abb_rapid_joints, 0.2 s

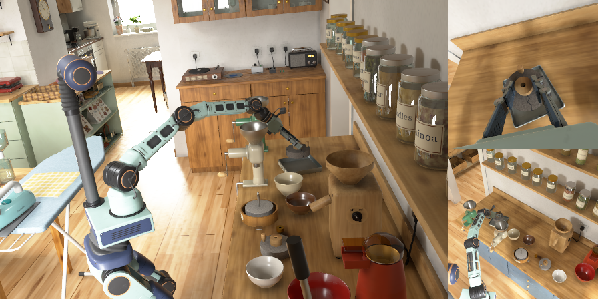R joints -21 63 -37 42 9 43 35, 874 22 128, 62 -30 -72, -44 -90 0, 41. Torso joints 324. Base. Camera -243 -1620 929, 38 85 -38, 89 -44 -10
MoveAbsJ [-21.5,63.5,-37.0,42.1,9.4,42.8,35.1], vmax, fine, tool0;
g_MoveTo 41.3;
Set_torso [323.5];
Set_base [0.0,0.0,0.0];

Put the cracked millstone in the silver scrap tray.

MoveAbsJ [-21.8,64.4,-36.9,44.8,9.3,39.4,35.6], vmax, fine, tool0;
g_MoveTo 31.6;
